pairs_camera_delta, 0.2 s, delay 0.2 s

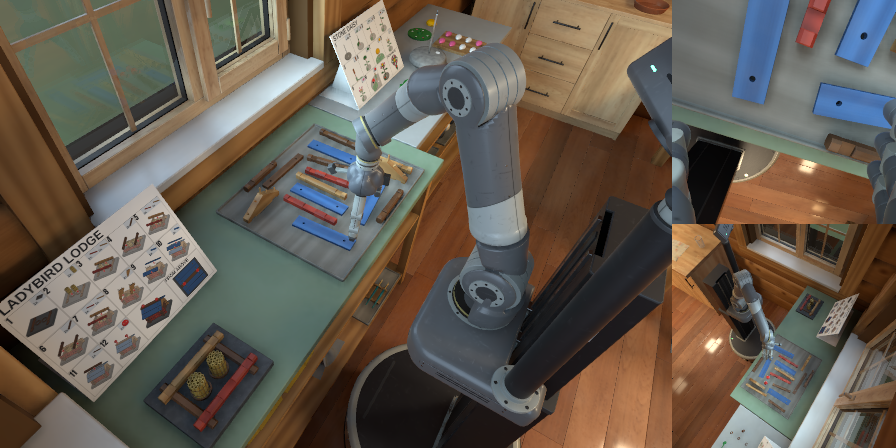R 71 -40 1243, -5 66 75, 26 -72 65, 152, tips 0 -93 176, 30 90 178, 0 90 178, -30 90 178. Base. Camera 1025, 4 -66 -75

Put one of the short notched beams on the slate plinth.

position x=+81 y=-49 z=+80 rotation rx=-0.5 ry=+9.4 rz=+9.8 thumb thumb_x=+0 thumb_y=+0 thumb_z=+0 index index_x=+0 index_y=+0 index_z=+0 middle middle_x=+0 middle_y=+0 middle_z=+0 ring ring_x=+0 ring_y=+0 ring_z=+0 | base forward=+0 left=+0 turn_left=+0.0
